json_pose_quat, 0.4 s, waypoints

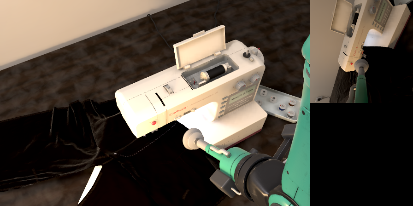R 81 -459 225, 2 -81 -59, -41 53 -74, 40. Camera 292 -200 774, -27 -54 -79, -87 49 -3
{"arm": {"position": [0.081, -0.459, 0.225], "rotation": [0.085, 0.189, -0.870, 0.446], "gripper": 0.040}}

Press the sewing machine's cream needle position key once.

{"arm": {"position": [0.068, -0.476, 0.179], "rotation": [0.139, 0.215, -0.816, 0.518]}}
